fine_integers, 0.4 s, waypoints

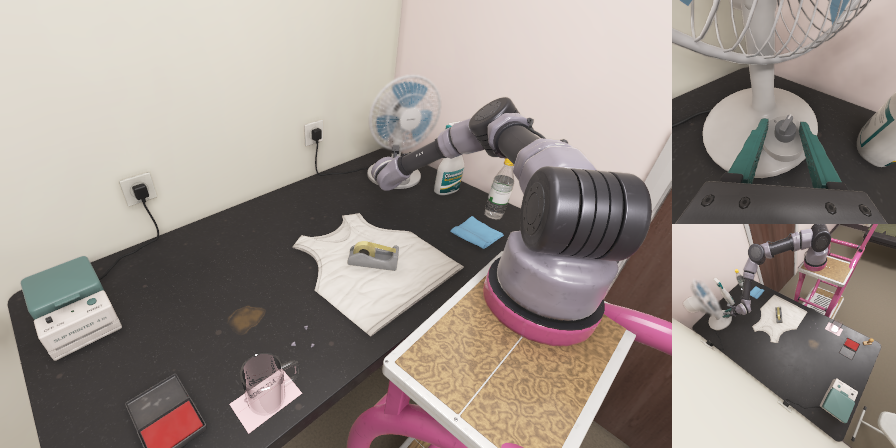R 895 -604 51, 37 -82 -44, -91 -42 0, 45. Camera 134 478 766, 58 -56 -59, -69 -72 1
89520,-60397,5081,19068,-12222,11890,4506

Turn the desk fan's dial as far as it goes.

89426,-60440,5071,21662,-9367,13572,4506
